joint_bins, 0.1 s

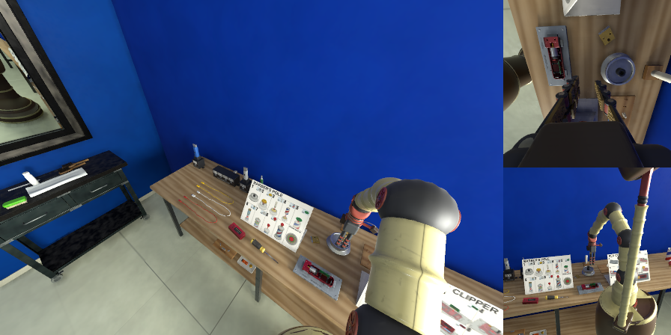R joints 39 12 39 87 0 43 -85, 463 -350 209, -1 1 -100, 72 -70 -1, 34. Torso joints 306. Base. Camera 64 174 1014, 80 -13 -59, -16 -99 0

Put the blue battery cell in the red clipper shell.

134 136 123 118 128 135 122 65 128 128 128 128
